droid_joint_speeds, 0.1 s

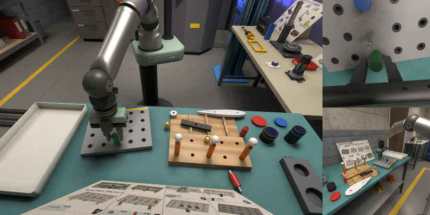R joints 14 60 -21 59 22 59 -21, 677 -284 63, 8 -2 -100, 25 97 0, 34. Torso joints 504. Base. Camera 1044 -209 538, -69 19 -70, 27 96 -1

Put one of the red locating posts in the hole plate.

[-0.02, -0.13, -0.03, -0.07, -0.05, 0.21, 0.06, 0.66, -0.001, 0.000, 0.000, 0.00]
